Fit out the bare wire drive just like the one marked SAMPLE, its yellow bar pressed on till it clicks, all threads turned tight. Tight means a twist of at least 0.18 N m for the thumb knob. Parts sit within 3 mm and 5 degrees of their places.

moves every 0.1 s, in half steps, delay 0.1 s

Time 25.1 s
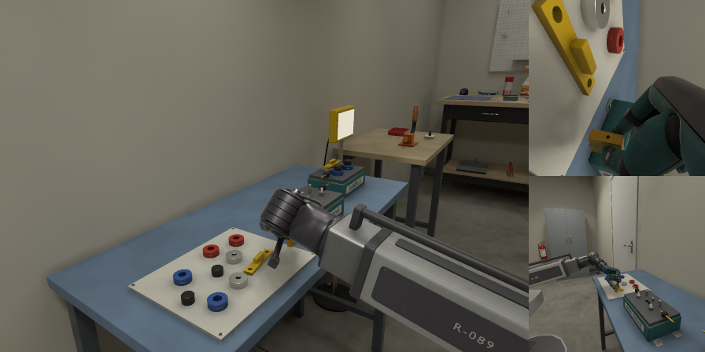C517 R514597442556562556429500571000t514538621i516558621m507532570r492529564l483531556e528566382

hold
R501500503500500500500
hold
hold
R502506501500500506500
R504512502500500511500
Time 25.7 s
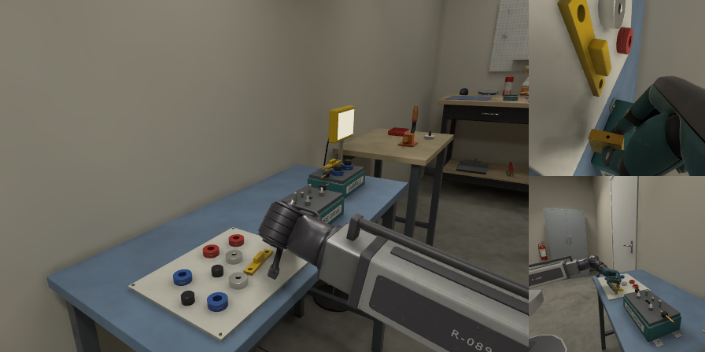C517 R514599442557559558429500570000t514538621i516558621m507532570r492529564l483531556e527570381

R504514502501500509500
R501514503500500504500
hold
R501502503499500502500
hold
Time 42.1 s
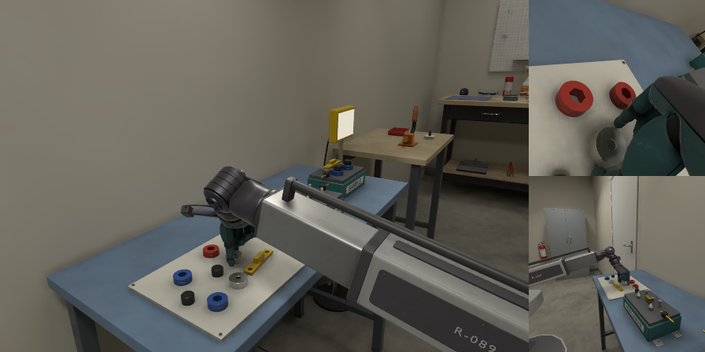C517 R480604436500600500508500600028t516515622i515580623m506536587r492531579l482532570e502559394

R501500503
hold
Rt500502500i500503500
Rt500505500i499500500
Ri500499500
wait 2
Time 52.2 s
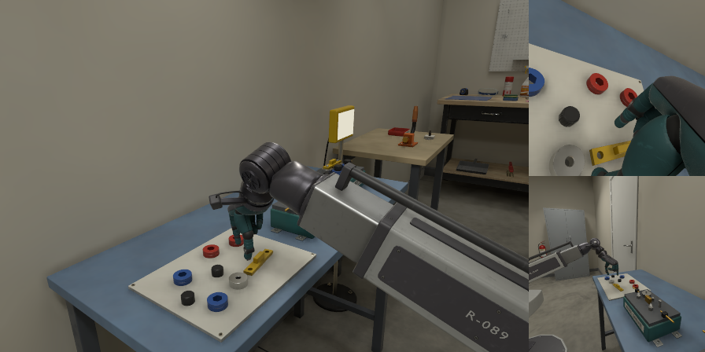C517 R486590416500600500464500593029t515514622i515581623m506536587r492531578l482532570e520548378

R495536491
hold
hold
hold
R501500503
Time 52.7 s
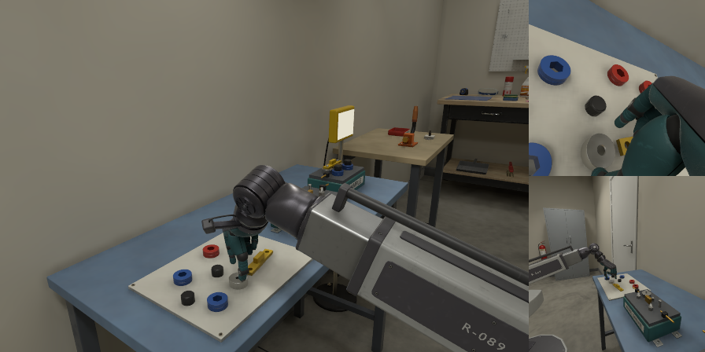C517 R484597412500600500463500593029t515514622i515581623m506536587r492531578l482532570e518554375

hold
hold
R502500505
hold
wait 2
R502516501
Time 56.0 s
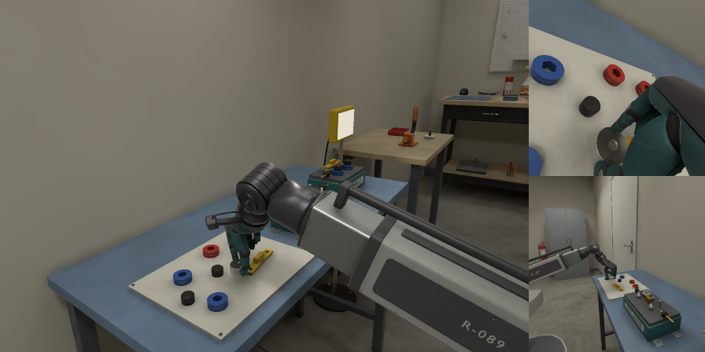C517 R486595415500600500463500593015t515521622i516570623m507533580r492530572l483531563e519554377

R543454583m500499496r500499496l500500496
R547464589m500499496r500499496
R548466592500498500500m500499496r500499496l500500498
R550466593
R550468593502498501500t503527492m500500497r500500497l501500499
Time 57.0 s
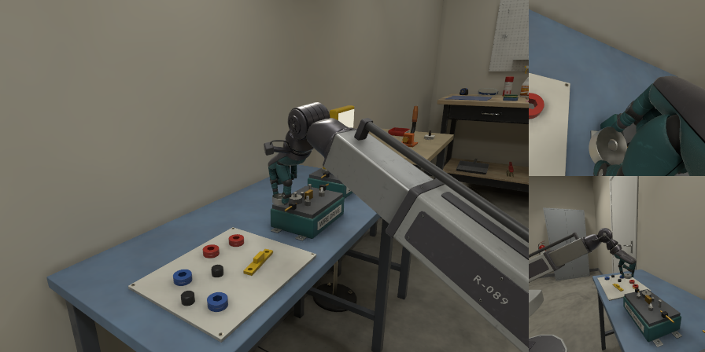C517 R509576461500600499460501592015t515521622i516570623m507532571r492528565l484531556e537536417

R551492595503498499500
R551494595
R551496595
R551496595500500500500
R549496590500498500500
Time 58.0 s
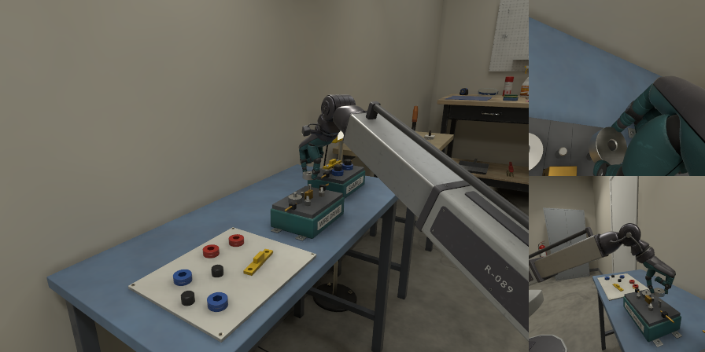C517 R532577505500600499458500591015t515521622i516570623m507533570r492529565l483531556e556534459

hold
hold
hold
R500500500t504526492r500500498l500500501
hold
R498500499
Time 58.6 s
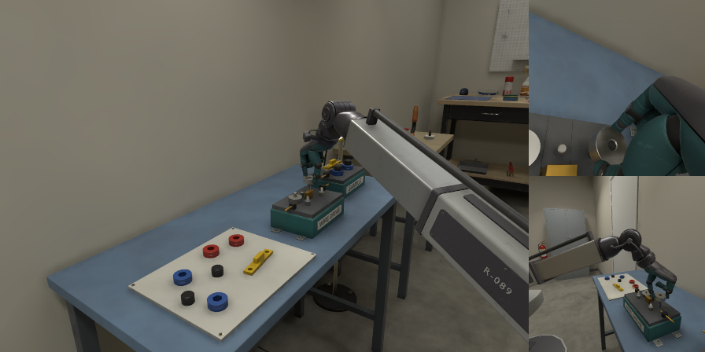C517 R532580505500600500458500591015t516521622i516570623m507533570r492529565l483531556e557537460

hold
hold
hold
R501500503
R502502505
R503504503
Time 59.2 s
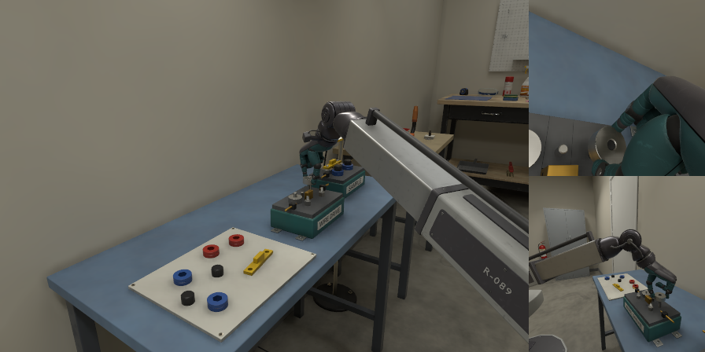C517 R532581506500600500458500591015t517521622i516570623m507533570r492529564l483531556e556538460

R502504501
R502506501
R501508503
R499510502t501526491
R500510500
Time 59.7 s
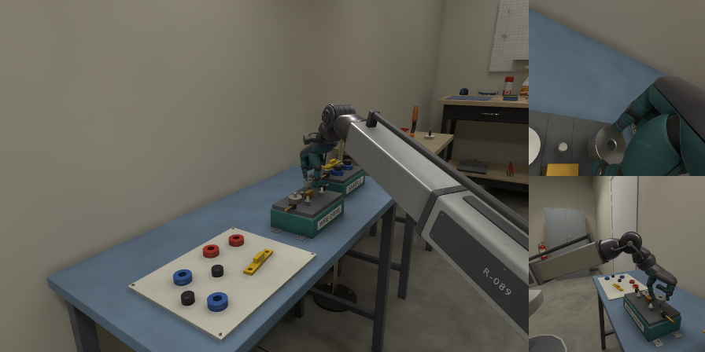C517 R532582506500600500458500591015t517521622i516570623m507533570r492529564l483531556e557539460

hold
hold
hold
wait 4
R499506502
R499514502
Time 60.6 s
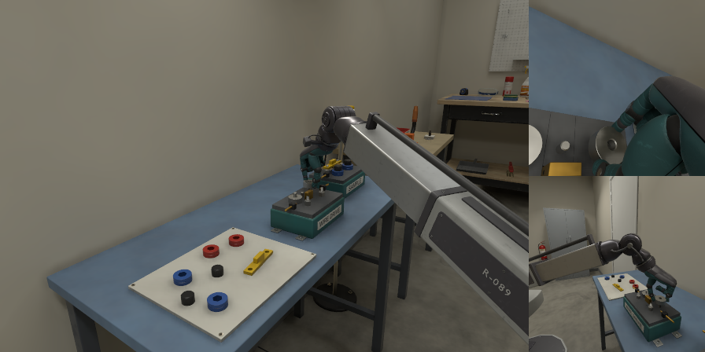C517 R532584506500600500458500591015t517521622i516570623m507533570r492529564l483531556e557540460

R500518500
R502518501
R502516501
R500514500t501525492
hold
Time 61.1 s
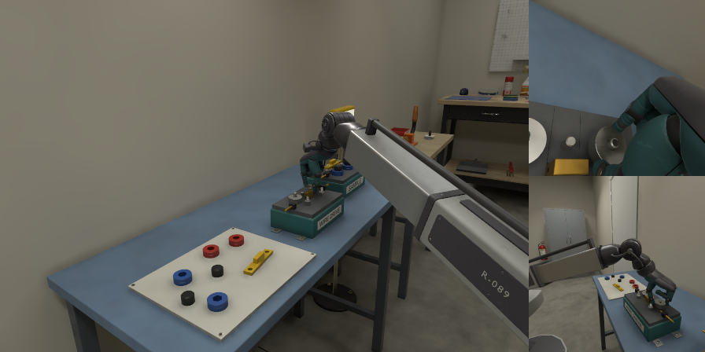C517 R532588506500600500458500591015t517521622i516570623m507533570r492529564l483531556e557544460

hold
hold
Rt500513497i501486498r500500499
R501496503t501500500i500499500r500500501l500500501
Rt500499500i501500500r499500500l500500499
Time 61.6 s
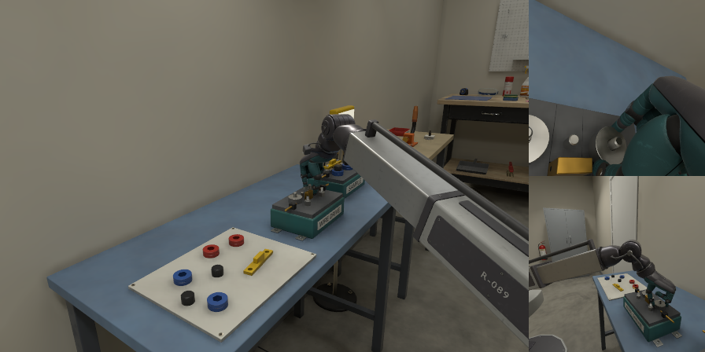C517 R532589506500600500458500591015t517521622i516570623m507533570r492529564l483531556e557545460

Ri500501500r500500499l500500499
Rt500500499i500501500r500500499l501500500
R500500500i500501500l500500501
Rt500496500i500505500m500500501r500500501
Rt499495500i500509499m500502505r500501505l500500506
Rt499497500i499507499m500501510r500501505l501499507
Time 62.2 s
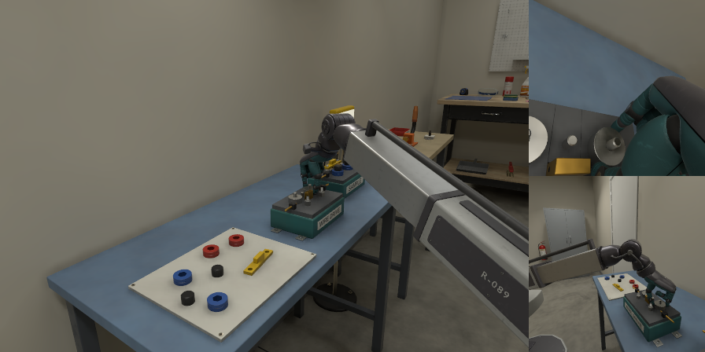C517 R532588506500600500458500591020t517518622i516573623m507533570r492528564l482531556e557545460

Rt499500500i499503499m500502512l500501507
R500484500t499500500i499502500m500503509r499502508l500502510
R500456500m500502508
R494432493r499502506
R483420480m500500502
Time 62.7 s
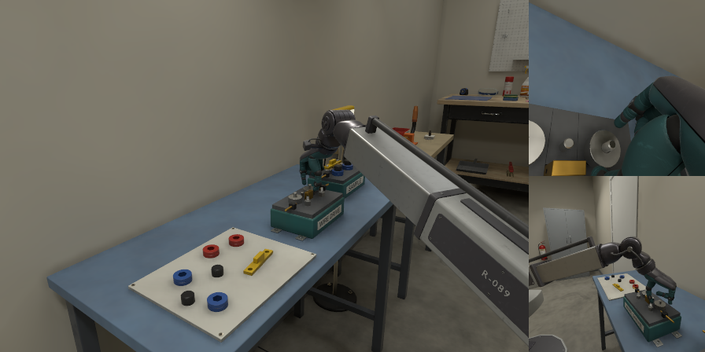C517 R532584506500600500458500591028t516515622i515581623m507536584r492531576l482531568e557541460

R463434459m499500501r500500501
R444464437
R430490425500502500500
R426502419
R426506419
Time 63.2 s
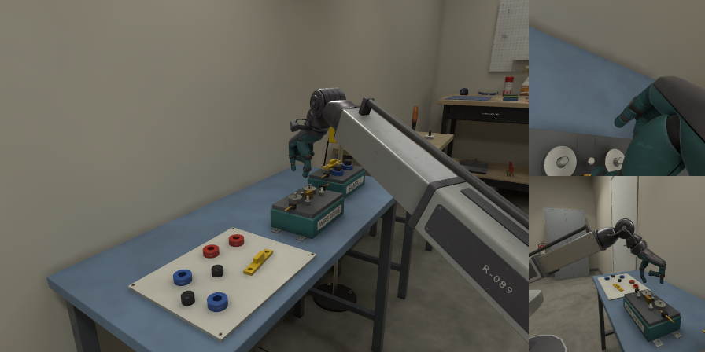C517 R521571493500600500458500591029t515515622i515581623m506536587r491532579l482532570e547530448

R426506419
R427506420498502499500
R429508420
R429512420
R429516422499500502500
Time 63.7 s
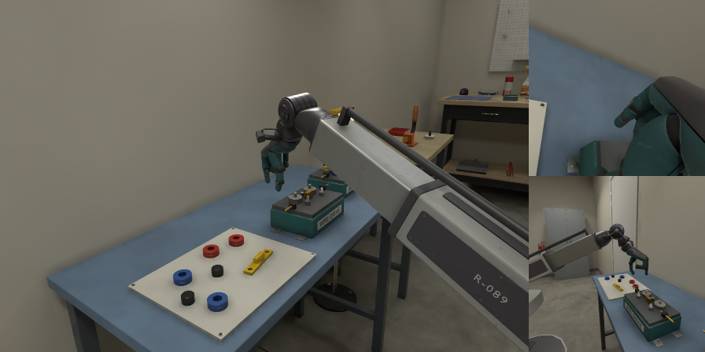C517 R502573471501600500460500592029t515515622i515581623m506536587r491532579l482532570e531532428

R427522421499502502500
R429526422
R429526422
R430526423
R430526423498502499500
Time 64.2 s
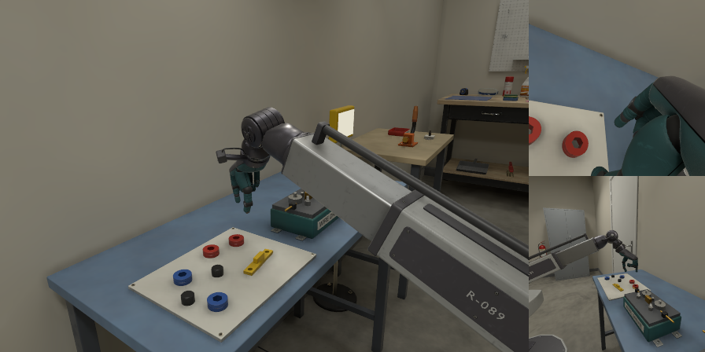C517 R483579449500600501461499592029t515515622i515581623m506536587r491532579l482532570e515537409

R431526421
R429526420
R429528422499500502500
R433528428
R441532434
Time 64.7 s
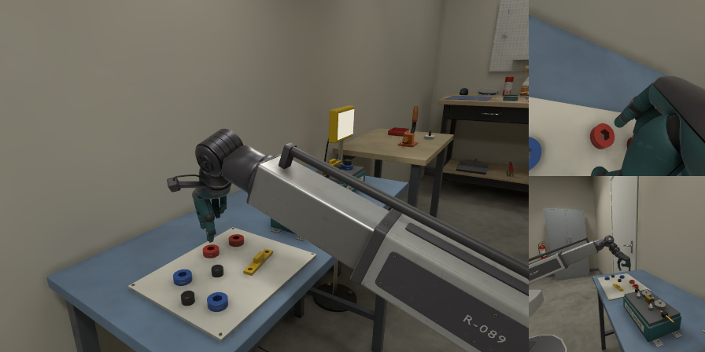C517 R464586428500600500462500592029t515515622i515581623m506536587r491532579l482532570e499543391

R454540450497502501500
R473550471
R488542488
R497522497500500500500
hold
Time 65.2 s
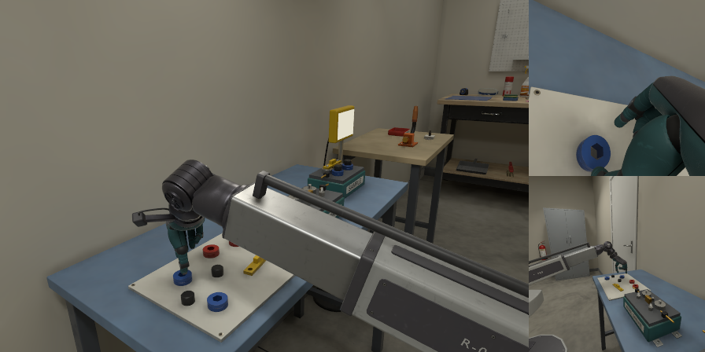C517 R454597416500600500463500593029t515515622i515581623m506536587r491532579l482532570e490552381

hold
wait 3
R503500503
hold
hold
hold
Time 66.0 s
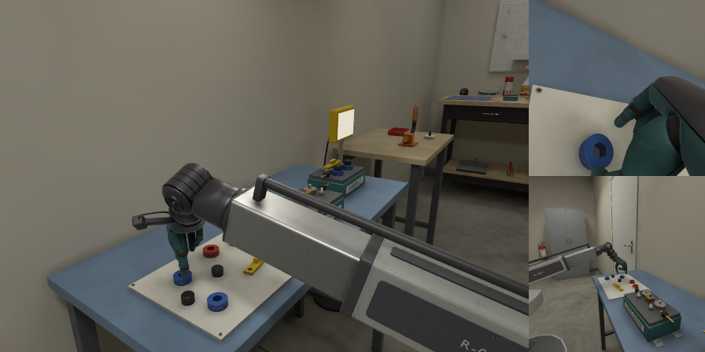C517 R454597416500600500463500593029t515515622i515581623m506536587r491532579l482532570e490553381

R499514502500498500500
R499530502
R499534502
R502528501
R502516501
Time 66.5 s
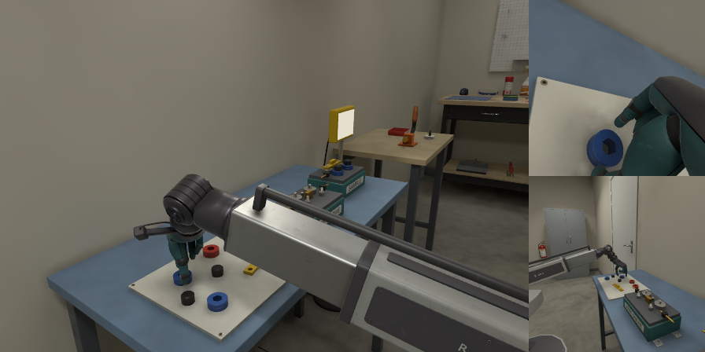C517 R454603416500600500462500593029t515515622i515581623m506536587r491532579l482532570e490557381

hold
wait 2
Rt500503500i500495500
Rt500504500i500493500
hold
Ri500495500
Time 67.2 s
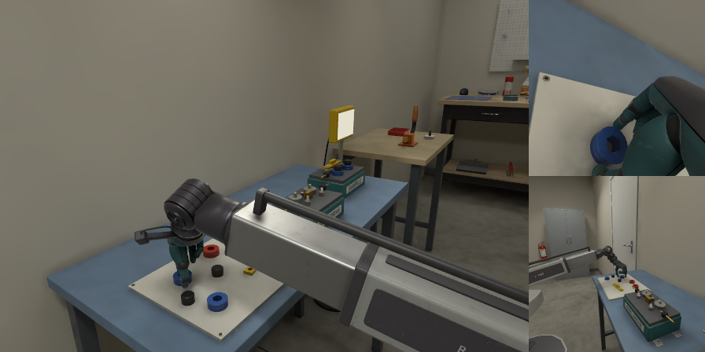C517 R454604416500600500462500593024t515517622i515576623m506536587r491532579l482532570e490559381

Ri500496500
Ri500496500
Rt500502500i500501500
Rt499504500
hold
Rt500504499i500495499m500500499r500500499
Rt501512497i501485498m501499497r500499496l501500498
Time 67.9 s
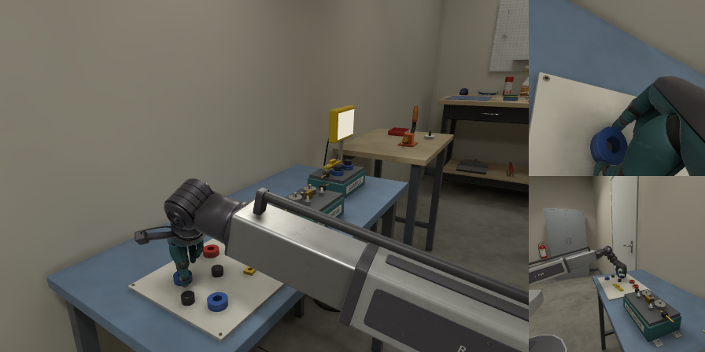C517 R454604416500600500462500593019t515521622i516574623m506536587r491532579l482532570e490559381

Rt502521494i502476495m501498496l501499496
R501486503t502523493i503476495m500498496r500499496l502499496
R505460504500502500500t502524493m500498496r500499496l502499496
R515440515500508500500m500498496r500499496l502500496
R534436532500516500500i503477494m500499496r500499496l501499496
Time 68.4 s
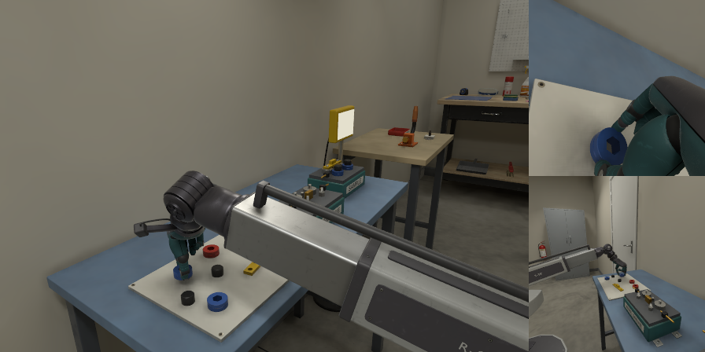C517 R454599416500600500463500593015t515522622i516571623m506534582r492530574l483531565e490556381

R553448548500522500500m500499496r500499496l501499496
R567462558500526500500m500499496r500499496l500500497
R575472564500528500500t503524492m500499496r500499496
R576474567500528500500m500499496r500499496l500500498
R576474567500526500500m500500496r500500496l500501498
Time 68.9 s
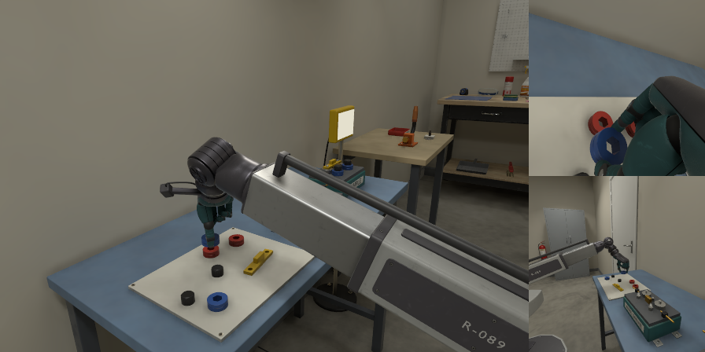C517 R470588430500600500484500599014t515522622i516571623m507532576r492529569l483530559e498545390

R576474567500526500500
R576474567501528498500i502476494m500500497r500500496
R576474567501528498500
R575476569501528498500m500501498r500500497
R577476569500528500500
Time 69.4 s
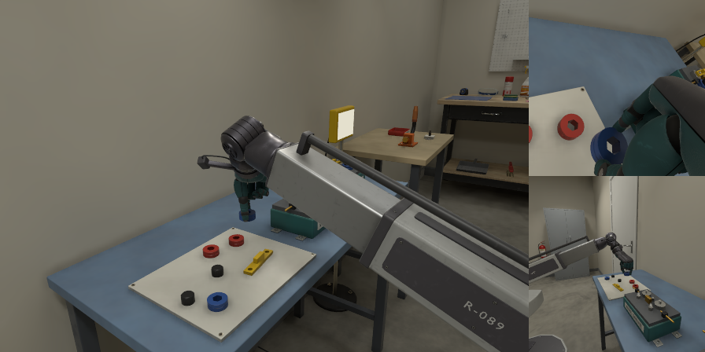C517 R490581448499600500509500600014t515522622i515571623m507532571r492529565l483531557e509539403

R578476567500526500500
R578476567501526498500
R576482567501528498500
R577486569501528498500
R575490569500526500500
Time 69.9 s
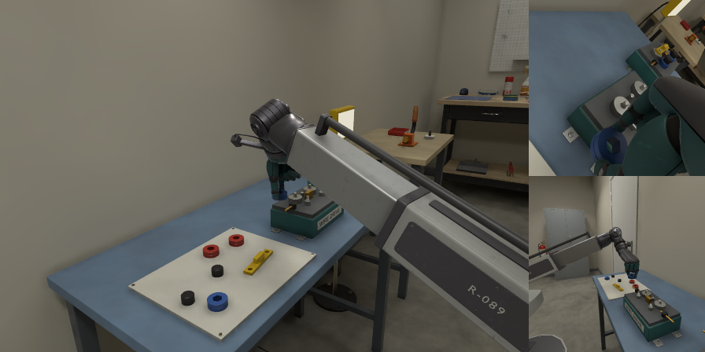C517 R510576466499600500534500594015t515522622i515571623m507533570r492529564l483531557e519534419

R573492563500526500500
R565500558501524498500t501523492
R553510548501520498500
R538522533501514498500
R523532518500510500500
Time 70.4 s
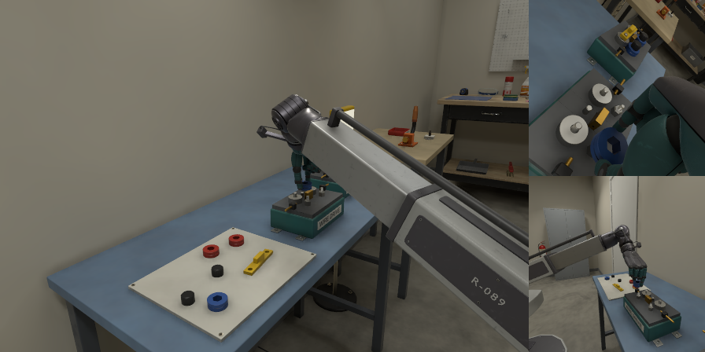C517 R526576481500600500553500585015t515522621i515571623m507533570r492529564l483531557e529534435

R508528508500506500500
R501514503
hold
hold
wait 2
R501504503500498500500
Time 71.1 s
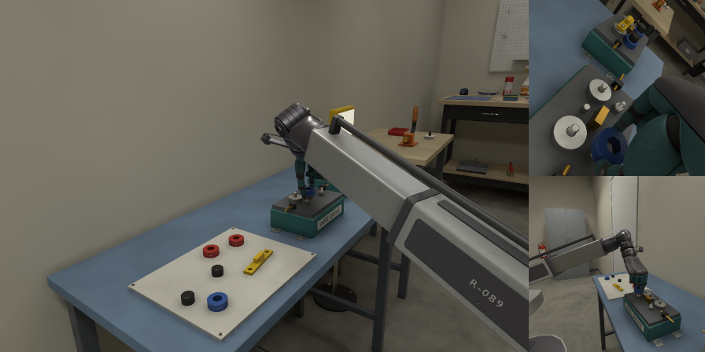C517 R528581482500600500556500583015t515522621i515571623m507533570r492529564l483531557e530538438

R501508503500496500500
R501514503
R499518502
R499518502
R500514500
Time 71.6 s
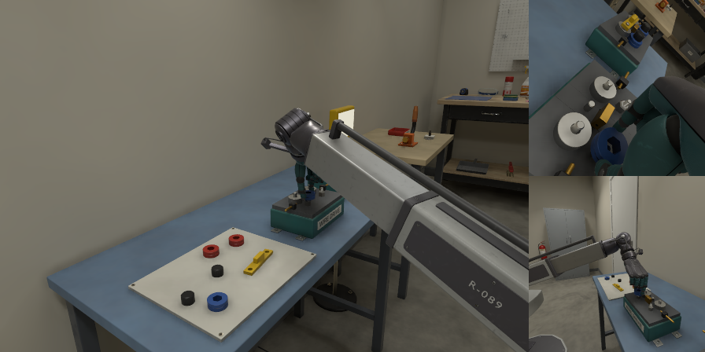C517 R528584483500600500554500584015t515522621i515571623m507533570r492529564l483531557e530541438

R502510501t501523493
R502510501
R501512503
R501512503
R502510501
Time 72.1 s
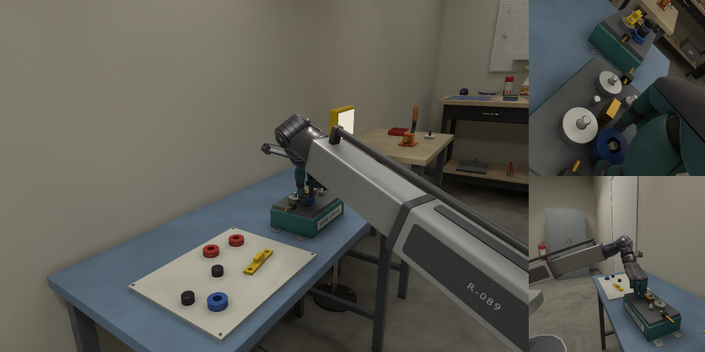C517 R528587483500600500554500584015t514522622i515571623m507533570r492529564l483531557e530544438

R502510501
hold
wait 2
Rt500512497i502488498r500500499
R501498503t500501500i500501500r500500499l500500499
Rt500499500r499500500l500500499
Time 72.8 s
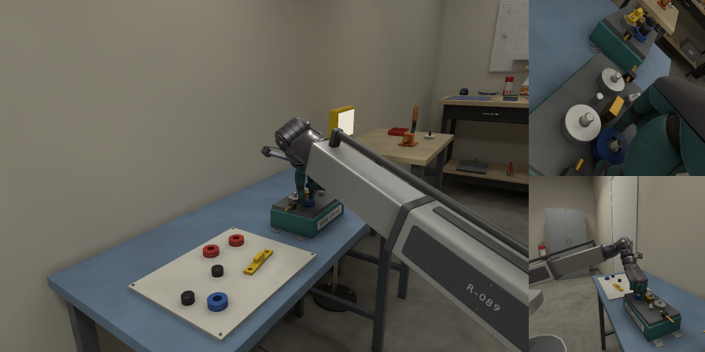C517 R528589483500600500554500584015t514522622i515571623m507533570r492529564l483531557e530545437

Rr499500500l500500501
Rt500500499i500501500r500500501l500500501
Rr501500500
Rt500497500i500504500
R500494500t500498500i500502500r500500499
R500472500t501494500i500506500m500500503r499500503l500499504
R499446497t501496500i500504500m500501510r499499505l500500508
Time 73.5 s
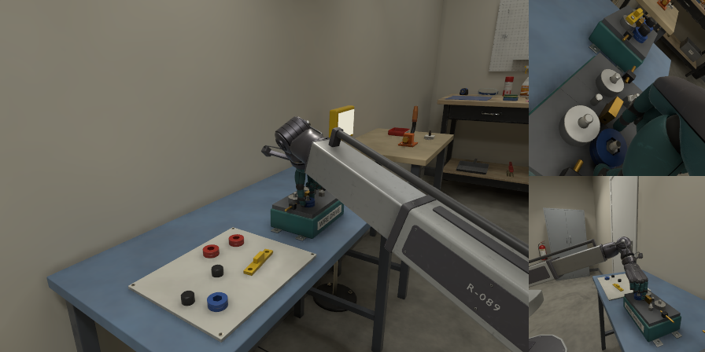C517 R528588483500600500554500584022t514518622i515576623m507533570r492529565l483531557e530545438

R492426488500496500500i500504500m500501507r499502509l500500506
R483426473500494500500t500500501m500502511l500501508
R468450447500492500500m500502507r500501504l500501505
R454480424500492500500t500501500m499502507r500501503l500502504
R446500412500492500500r500501503l500501502
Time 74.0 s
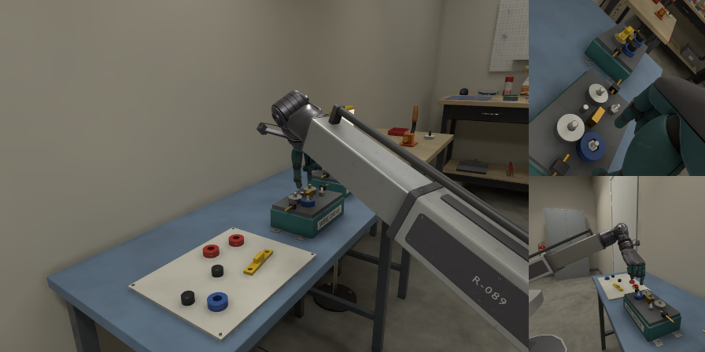C517 R524572476500600500551500586028t515514622i515580623m507534583r491530575l482531566e528531432

R446508412498494499500m500501502l500501502
R446514412498492499500
R446518412497492501500m500501501l500500503
R446520412499492502500l500500501
R445522414499492502500l500500501
